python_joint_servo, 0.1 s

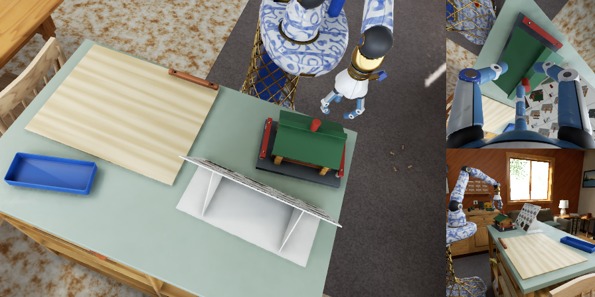R joints -29 22 -28 97 11 63 8, 510 53 224, 0 0 -100, 98 -18 0, 50, tips 0 -33 146, 28 17 146, -29 16 146. Torso joints 572. Base. Camera 1145 -323 1022, -51 5 -86, -3 100 7
arm.servo_j([-0.498, 0.379, -0.482, 1.699, 0.192, 1.108, 0.145])
arm.gripper.move(0.050)
arm.move_thumb(0.000, -0.033, 0.146)
arm.move_index(0.028, 0.017, 0.146)
arm.move_middle(-0.029, 0.016, 0.146)
torso.move(0.572)
base.move(0.000, 0.000, 0.000)

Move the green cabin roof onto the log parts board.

arm.servo_j([-0.501, 0.376, -0.482, 1.702, 0.190, 1.107, 0.149])
arm.move_index(0.029, 0.017, 0.147)
arm.move_middle(-0.029, 0.017, 0.147)
base.move(0.027, -0.035, 0.000)
